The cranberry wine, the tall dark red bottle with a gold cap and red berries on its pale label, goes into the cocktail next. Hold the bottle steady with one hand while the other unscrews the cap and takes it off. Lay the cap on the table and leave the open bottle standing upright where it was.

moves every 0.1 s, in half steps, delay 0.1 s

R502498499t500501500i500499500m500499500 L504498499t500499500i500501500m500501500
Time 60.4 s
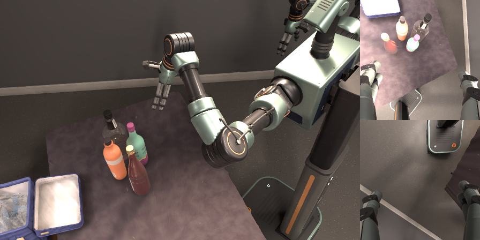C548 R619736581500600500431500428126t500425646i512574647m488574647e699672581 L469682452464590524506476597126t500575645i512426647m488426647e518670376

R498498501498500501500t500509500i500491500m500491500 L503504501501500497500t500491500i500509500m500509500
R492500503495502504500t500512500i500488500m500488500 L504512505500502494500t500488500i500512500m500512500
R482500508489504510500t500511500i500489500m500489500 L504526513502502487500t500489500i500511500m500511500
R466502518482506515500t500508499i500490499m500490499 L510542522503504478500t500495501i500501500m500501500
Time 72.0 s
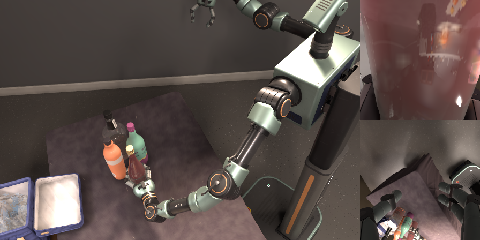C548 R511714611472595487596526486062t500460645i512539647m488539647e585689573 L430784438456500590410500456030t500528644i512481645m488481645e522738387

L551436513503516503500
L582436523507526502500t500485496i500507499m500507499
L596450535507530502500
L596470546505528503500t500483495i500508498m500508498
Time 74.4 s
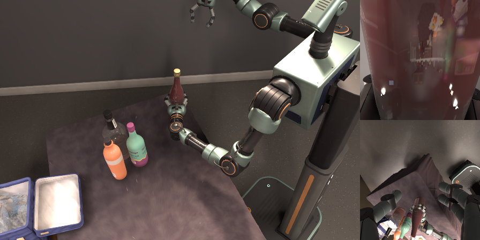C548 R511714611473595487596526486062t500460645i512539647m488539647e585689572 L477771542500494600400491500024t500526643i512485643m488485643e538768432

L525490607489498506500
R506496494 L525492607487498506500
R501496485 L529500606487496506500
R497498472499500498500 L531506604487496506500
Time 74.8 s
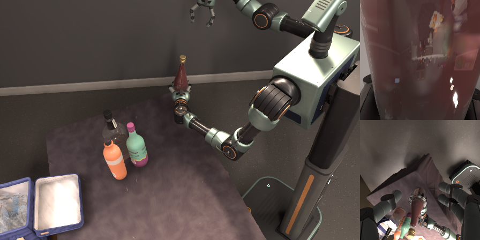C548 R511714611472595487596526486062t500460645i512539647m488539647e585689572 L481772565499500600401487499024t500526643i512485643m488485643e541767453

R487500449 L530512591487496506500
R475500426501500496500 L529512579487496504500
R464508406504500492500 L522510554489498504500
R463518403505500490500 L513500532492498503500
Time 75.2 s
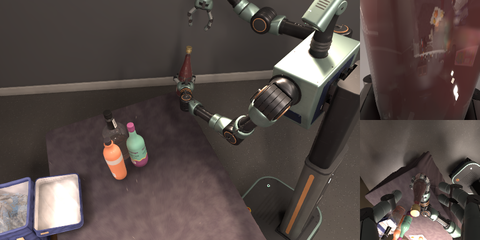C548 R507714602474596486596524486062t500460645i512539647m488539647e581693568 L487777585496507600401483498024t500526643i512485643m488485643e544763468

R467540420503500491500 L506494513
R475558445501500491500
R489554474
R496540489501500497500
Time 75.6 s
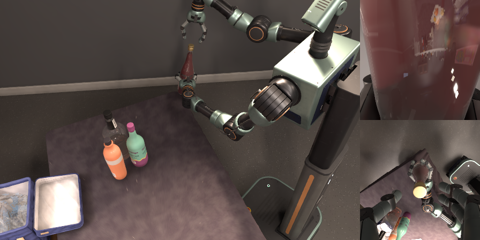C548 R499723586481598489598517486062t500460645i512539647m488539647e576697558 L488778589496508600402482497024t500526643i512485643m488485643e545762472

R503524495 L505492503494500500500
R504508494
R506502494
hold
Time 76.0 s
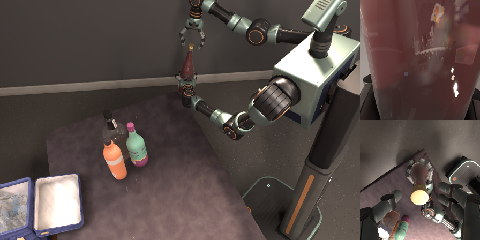C548 R498729585483598489598516486062t500460645i512539647m488539647e575699556 L489778590496510599402482497024t500526643i512485643m488485643e545762472

hold
hold
hold
hold
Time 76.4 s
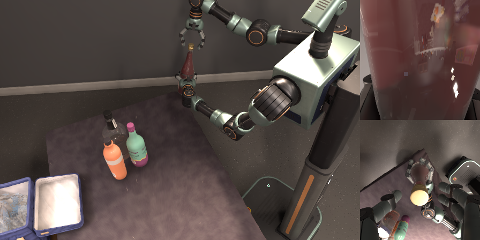C548 R498730585483598489598516486062t500460645i512539647m488539647e575700556 L489778589495510599402482497024t500526643i512485643m488485643e545762472

L501492497
R507494496
hold
R507496496
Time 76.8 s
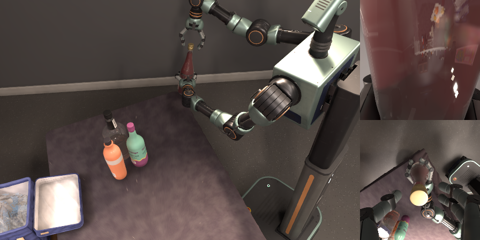C548 R498729585483598489598516486062t500460645i512539647m488539647e575699556 L488778589495510599402482497024t500526643i512485643m488485643e545762472

L501494497496500501500
Lt500471487i500513497m500513497
R505498496t500508500i500492500m500492500
R503500495t500512500i500488500m500488500
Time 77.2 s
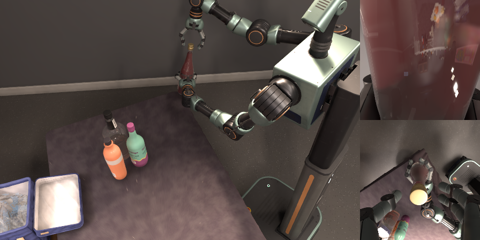C548 R498729585483598489598516486062t500460645i512539647m488539647e575700556 L488778589495510599402482497024t500525643i512485643m488485643e544762472

R502502493t500512500i500488500m500488500
R502502493t500508499i500493499m500493499
Rt500502500i500497500m500497500
R504498494t500509498i500492498m500492498
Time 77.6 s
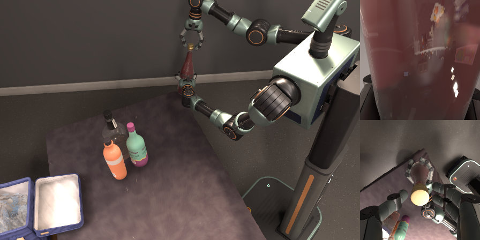C548 R497730584483598489598516486039t500472645i512528647m488528647e575699556 L488778589495510599402482497024t500525643i512484643m488484643e544762472

Rt500519494i500485496m500485496
Rt500504499i500496499m500496499
Rt500493502i500505501m500505501
R508496497t500491503i500507502m500508502
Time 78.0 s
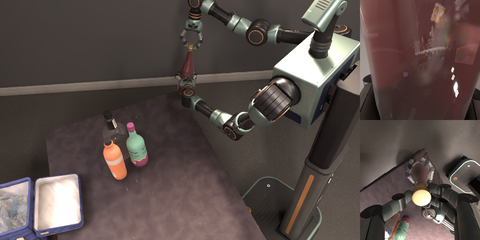C548 R497730584483598489598516486023t500480643i512521645m488519645e575699556 L488778589495510599402482497024t500525643i512484643m488484643e544762472

Rt500493502
Rt500504501i500497501m500497501
R508498497t500506500i500495500
Ri500494500
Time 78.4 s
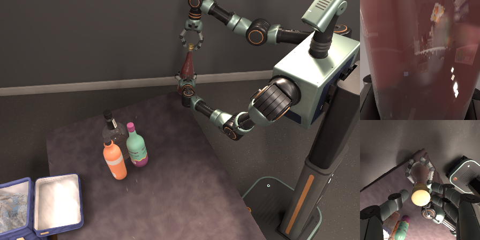C548 R497730584483598489598516486037t500473646i512526647m488526647e575699556 L488778589495510599402482497024t500525643i512484643m488484643e544762472

Rt500506500i500494500m500494500
Rt500506500i500494500m500494500
Rt500501500i500494500m500494500
Rt500508497i500495498m500495498
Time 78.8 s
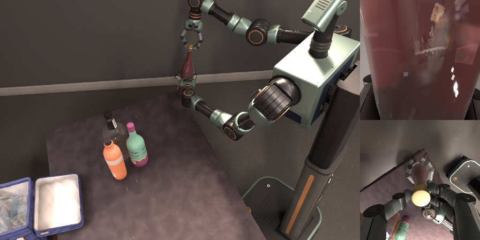C548 R497730584483598489598516486024t500479646i512520647m488520647e575699556 L488778589495510599402482497024t500525643i512484643m488484643e544762472

Rt500520491i500486494m500486494
Rt500532483i500478490m500478490
Rt500534481i500476488m500475488
Ri500476489
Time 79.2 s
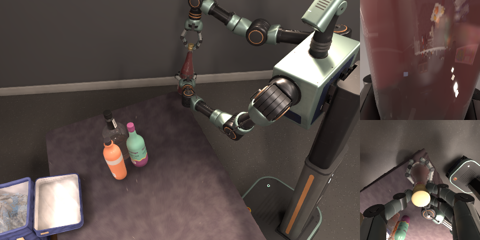C548 R497730584483598489598516486020t500481645i512517646m488518646e575699556 L488778589495510599402482497024t500525643i512484643m488484643e544762472

Rm500474488
hold
hold
R507494496508454506500
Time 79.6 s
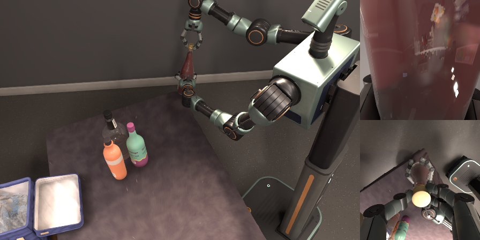C548 R497731584483598489598516486019t500481645i512517646m488518646e575699556 L488778589495510599402481497024t500525643i512484643m488484643e545762472

R506494494516408511500
R506496494520390515500
R506496494519398513500t500531483i500472487m500478490
R505494496513436508500t500529484i500467485m500485493
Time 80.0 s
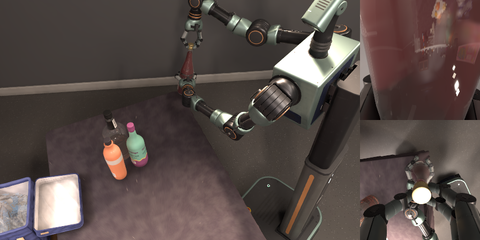C548 R497731584482598489590521539016t500484644i512522647m488511644e575700556 L488778589495511599402482497024t500525643i512484643m488484643e545762472

R506494498505476503500t500525486i500461482m500499500 L505490496
Rt500522488i500462483m500498499
hold
Rt500517491i500470488m500496498
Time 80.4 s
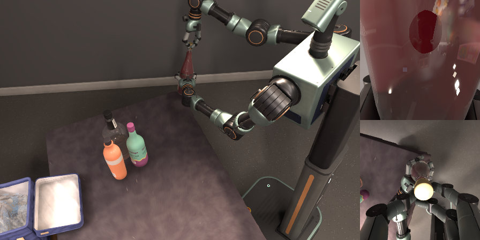C548 R497730584483598489575520564007t500488643i512525648m488499639e575699556 L488778590495512599402483497024t500525643i512484643m488484643e545762472

Rt500506498i500489498m500499500
Rt500499500i500501500m500502501
Rt500498500i500502500m500504501
Rt500498499i500503499m500505501
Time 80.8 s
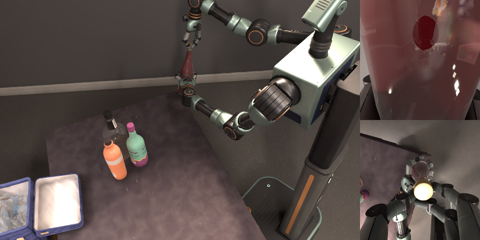C548 R497730584483598489575520564009t500486643i512526648m488498638e575699556 L488778590495512599402483497024t500525643i512484643m488484643e545762472

Rt500497499i500503499m500506501
Rt500488501i500507499m500524506
Rt500488502i500506499m500532507
Rt500490502i500504499m500535507
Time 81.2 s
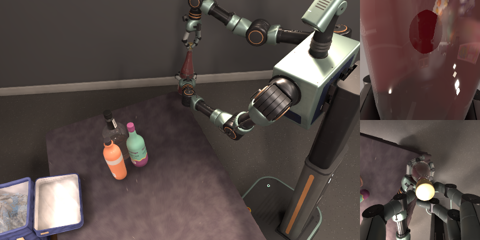C548 R497730584483598489574520564019t500482643i512531647m488504639e575699556 L488778590495512599402483497024t500525643i512484643m488484643e545762472

Rt500494502i500498500m500529504
R507498496498506501500t500497501i500494500m500508502
R506498498493536498500m500495500
R506498498487566494500t500499500m500490500
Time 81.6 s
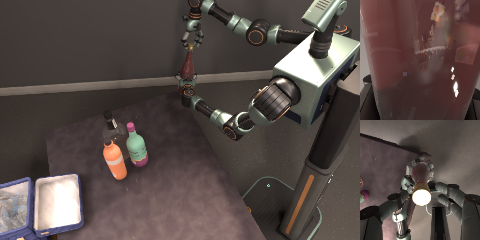C548 R497730584482598489575521563047t500471645i512533647m488539647e575699556 L488778589495510599402482497024t500525643i512484643m488484643e545762472

R506496500486582490500m500492500
R508498499487580492500m500496500
R508498497492550496500
hold
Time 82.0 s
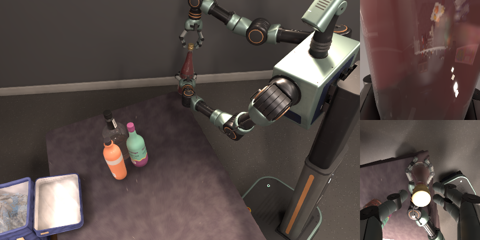C548 R497730585482598489597519514042t500471645i512529647m488529647e575699556 L488778589495510599402482497024t500525643i512484643m488484643e545762472

R507496496500502500500 Lt500471486i500513497
R507496496500500500500
hold
hold
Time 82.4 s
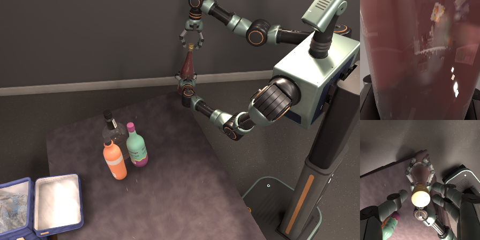C548 R497730584482598489598518505042t500471645i512529647m488529647e575699556 L488778589495510599402482497024t500525643i512484643m488484643e545762472

R508494497
R508492497t500504500i500495500m500495500
R508492497t500505500
Rt500505500i500495500m500494500
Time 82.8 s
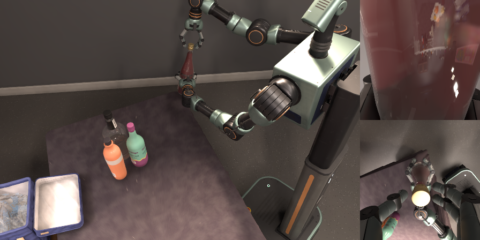C548 R497730585482598489598519506040t500471645i512528647m488528647e575699556 L488778589495510599402482497024t500525643i512484643m488484643e545762472

Rt500505500i500495500m500494500
Rt500505500i500495500m500494500
Rt500505500i500495500m500494500
Rt500505500i500495500m500494500
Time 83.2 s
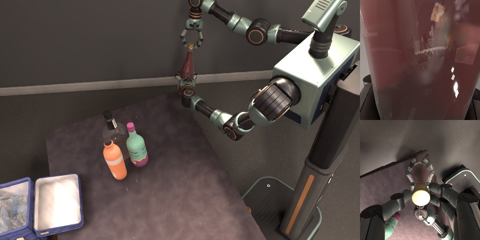C548 R497730585482598489598518506027t500478645i512522647m488521647e575699556 L488778589495510599402482497024t500525643i512484643m488484643e545762472

Rt500499500i500495500m500499500
Rt500499500i500495500m500500499
Rt500508497i500495498m500493497
Rt500522492i500487495m500483494
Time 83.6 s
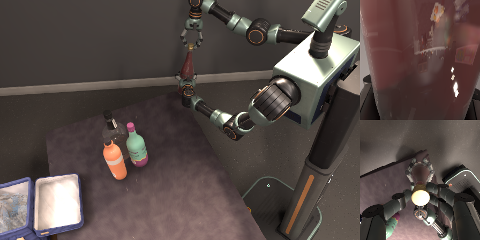C548 R497729585482598489598518506025t500477646i512518647m488520647e575699556 L488778589495510599402482497024t500525643i512484643m488484643e545762472

Rt500527488i500483492m500479492
Rt500525489i500483493
Rt500525488i500482492m500478492
Rt500528486i500480491m500476490
Rt500531484i500477490m500474489
Rt500532482i500476489m500473488
R507496496501492502500
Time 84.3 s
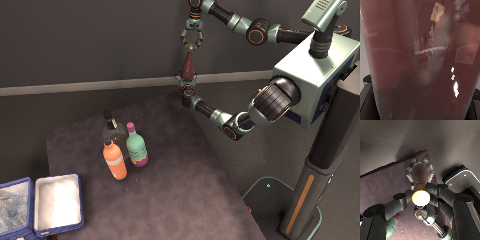C548 R497730585482598489598518506020t500481645i512517646m488519647e575699556 L488778589496510599402482498024t500525643i512484643m488484643e545762472

R507496496508456506500
R505496496516416509500
R504496494519394513500t500528486i500479491m500475490
R506496494519394513500t500531483i500477489m500472488
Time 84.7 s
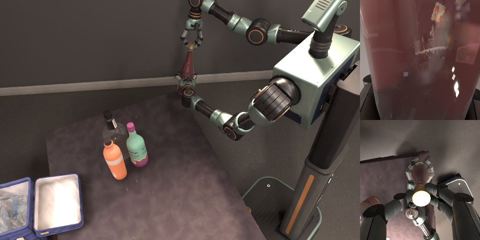C548 R497730585482598489591520536019t500482645i512516646m488519646e575698556 L488778589495510599402481497024t500525643i512484643m488484643e545762472

R507496496513434508500
Rt500529485i500479490m500474489
R507496496501496502500t500523489i500483493m500478491
Rt500522490i500484493m500479492 L501494497497502499500
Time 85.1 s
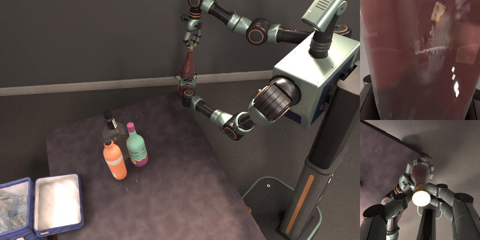C548 R497730584483598489561519577018t500482645i512516646m488519647e575698556 L488778589495510599402482497024t500525643i512484643m488484643e545762472

hold
hold
R507496496508456506500 L504494499
R507496496516414509500
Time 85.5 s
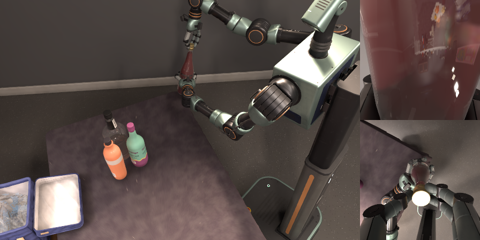C548 R497730584482598489561520577019t500481645i512516646m488519647e575699556 L488778589496510599402482498024t500525643i512484643m488484643e544762472

R508496493519398513500
R508496493519396513500
R509496495519394513500
R509496495521394512500t500525488i500482492m500477491
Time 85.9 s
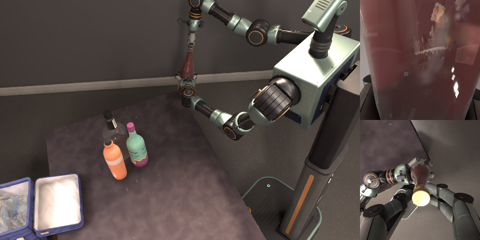C548 R497730584482598489496510599019t500481645i512516646m488519647e575699556 L488778589496510599402482498024t500525643i512484643m488484643e544762472

R509496495519396513500t500528485i500479490m500474489
R509496495518394511500t500528486i500480491m500475489
R509496497521394512500t500524489i500483493m500478491
R509496497519396513500t500527487i500481492m500476490
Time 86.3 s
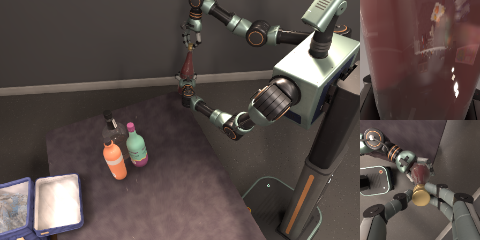C548 R497730584482598489427495568019t500482645i512516646m488519647e575700556 L488778589496510599402482498024t500525643i512484643m488484643e544762472

R509496497518396511500t500530484i500478490m500473488
R510496499518396511500t500531483i500477489m500472487
R508496499519396513500
R508496499521394512500t500526487i500481492m500476490
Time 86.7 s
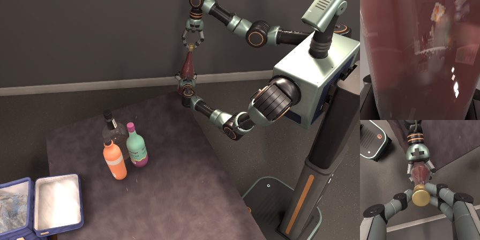C548 R498729584482598489402482498019t500482645i512516646m488519647e575701556 L488778589496510599402482498024t500525643i512484643m488484643e544762472

R508496499521392512500t500522490i500484493m500479492
R508496497518394511500t500525488i500482492m500477491
R506496500518394511500t500524489i500483493m500478491
R506496500521396512500t500527487i500481492m500475490
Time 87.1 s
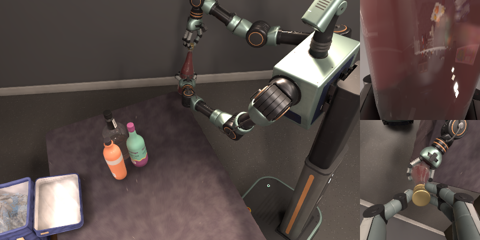C548 R498729584482598489435480427019t500482645i512516646m488519647e575701556 L488778589496510599402482498024t500525643i512484643m488484643e544762472

R506496498521394512500t500524489i500483493m500478491
R505496496519394513500t500523490m500478492
R506494498519394513500t500522490i500484493m500479492
R506496498519398513500
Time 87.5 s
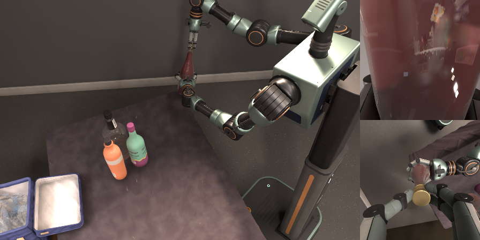C548 R498729585482598489507490401019t500482645i512516646m488519647e575700556 L488778589496510599402482498024t500525643i512484643m488484643e544762472

R503496497521396512500
R503496497518404511500t500517493i500488495m500484494
R505496496513438506500t500506498i500496499m500494499
Rt500499500i500501500m500501500
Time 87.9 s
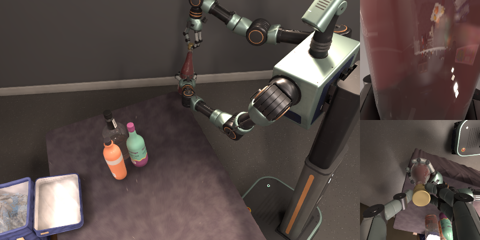C548 R497729585482598489573505432019t500481645i512516646m488519647e575699557 L488778589496510599402482498024t500525643i512484643m488484643e544762472

R507496496501496502500t500498500i500502500m500502500
Rt500497500i500503500m500503500
Rt500497500i500504500m500504500
Rt500492500i500510500m500508499
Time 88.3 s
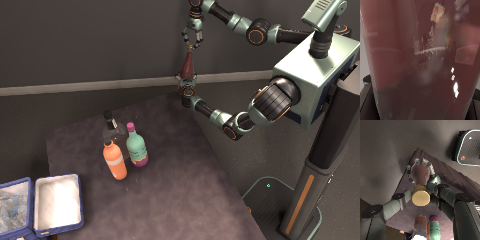C548 R497729585482598489579508440025t500478645i512518646m488522647e575699557 L488778589496510599402482498024t500525643i512484643m488484643e544762472

Rt500494500m500506499
Ri500506500
Rm500501500
R507496496499506498500
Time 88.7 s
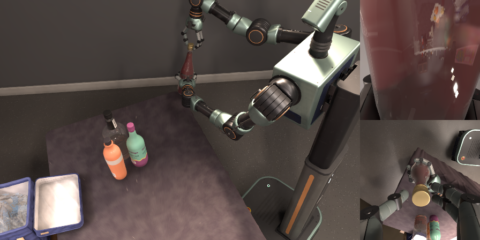C548 R497729585482598489579508440039t500472645i512527646m488528646e575699557 L488778589496510599402482498024t500525643i512484643m488484643e544762472

R507496496492542494500
R509496495487582492500
R509496497482604489500
R509496495482604489500
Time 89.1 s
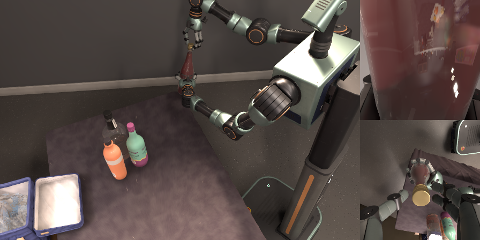C548 R498729585482598489557501418039t500471645i512527646m488528646e575699557 L488778589496510599402482498024t500525643i512484643m488484643e544762472

R509494495482608489500
R508496493482606489500
R507494496479606488500
R507496496479604488500 L503492497496500501500
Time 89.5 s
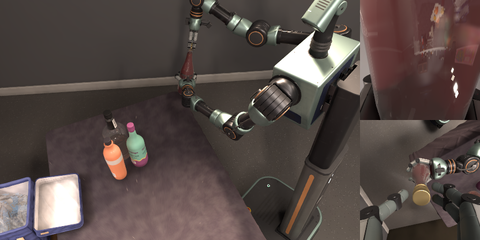C548 R498729585482598490483487402039t500471645i512527646m488528646e575701556 L488778589496510599402482498024t500525643i512484643m488484643e544762472

R507494496482604489500
R507496496482608489500
R507494496482606489500
R507496496479606488500
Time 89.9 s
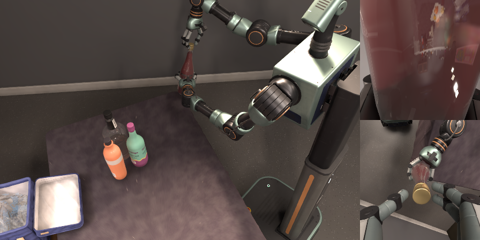C548 R498728584482598489419479445039t500471645i512527646m488528646e575700556 L488778589496510599402482498024t500525643i512484643m488484643e544762472

R504494494480604490500
R505494496482606489500
R505494496482606489500
R507496496482598489500
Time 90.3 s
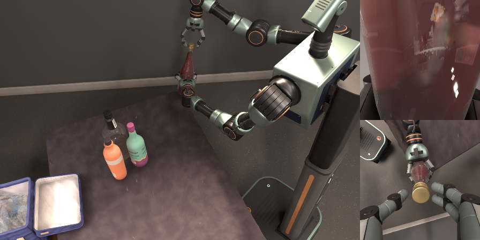C548 R498728584482598489403485521039t500471645i512527646m488528646e575700556 L488778589496510599402482498024t500525643i512484643m488484643e544762472

R507496496489560493500
R507496496495524497500
R505496496
Rt500504500i500496500m500496500
